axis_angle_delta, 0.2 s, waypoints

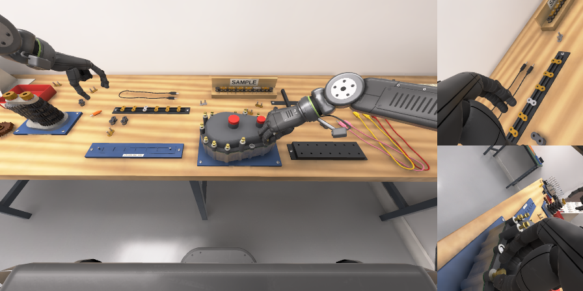R 434 -150 979, 15 16 -98, -16 98 13, 13, tips 13 27 105, 20 52 105, 5 53 105, -9 34 51, -18 33 47. L 543 361 1071, 0 -1 -100, -92 39 0, 50, tips 13 -8 104, 20 -70 105, 5 -71 105, -8 -34 55, -18 -33 50. Base. Head 0 53. Camera 128 1 1351, 60 0 -80, 0 -100 0

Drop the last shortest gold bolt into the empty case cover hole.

right position: 0.0 0.0 0.4; gripper: 1.4; thumb: -0.1 0.0 0.0; index: 0.0 0.1 0.0; middle: 0.0 0.0 0.0; ring: 0.0 0.0 0.2; little: 0.0 0.0 0.1
left position: -0.1 0.0 0.0; rotation: 0.52 -0.18 -0.83 0.5; gripper: 5.5; thumb: 0.0 0.3 0.0; index: 0.0 -0.3 0.0; middle: 0.0 -0.2 0.0; ring: 0.0 0.0 0.0; little: 0.0 0.0 -0.1
base: 0.0 0.1 0.0
